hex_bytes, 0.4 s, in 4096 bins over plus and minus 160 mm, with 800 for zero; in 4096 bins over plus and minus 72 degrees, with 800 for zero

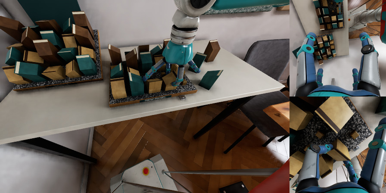R 95 224 275, 0 100 1, 21 1 -98, 38, tips 0 -25 122, 101 0 104, 0 26 122, -97 0 107. L -157 -234 261, 0 100 0, 76 0 -65, 126, tips 0 73 123, 73 0 123, 0 -73 123, -73 0 123. Base. Head -23 50. Camera 282, 0 77 64, 100 0 0

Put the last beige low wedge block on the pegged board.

80080681D800800800EB28007408727EB80081680091A8B37F18008037FF8047FF800800800000800800800800800800800800800800800800800800800800800
